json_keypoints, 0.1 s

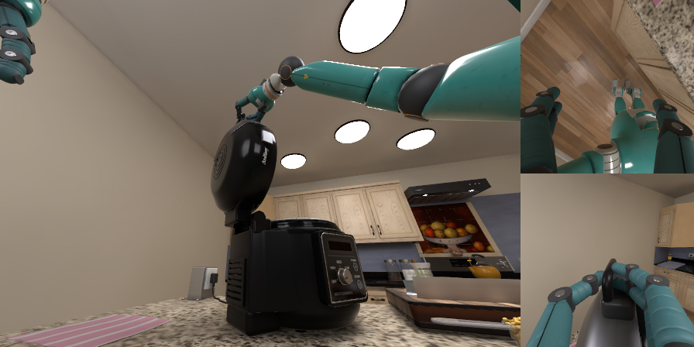R 603 -169 1533, 97 24 8, 24 -97 1, 6, tips 0 -9 144, 12 14 146, -12 14 144. L 382 242 1243, 0 0 -100, 0 -100 0, 126, tips 0 75 145, 12 -74 147, -12 -74 147. Camera 160 -29 1053, 79 -38 48, -43 -90 0
{"right": {"points": [486.7, -198.0, 1523.1, 599.5, -156.2, 1533.1, 605.8, -181.4, 1533.3], "thumb": [0.0, -9.1, 144.4], "index": [11.5, 14.1, 146.2], "middle": [-11.5, 13.8, 144.4]}, "left": {"points": [381.8, 242.0, 1362.8, 381.8, 168.9, 1242.9, 381.8, 315.0, 1242.8], "thumb": [0.0, 75.2, 145.4], "index": [11.5, -74.1, 146.5], "middle": [-11.5, -74.1, 146.5]}}

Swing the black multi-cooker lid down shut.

{"right": {"points": [487.7, -201.9, 1523.7, 601.4, -163.6, 1533.8, 606.2, -183.1, 1533.6], "thumb": [0.0, 5.2, 137.3], "index": [11.5, 0.6, 140.7], "middle": [-11.5, 10.5, 143.6]}, "left": {"points": [381.7, 241.8, 1362.9, 381.7, 168.7, 1242.9, 381.6, 314.8, 1242.9]}}
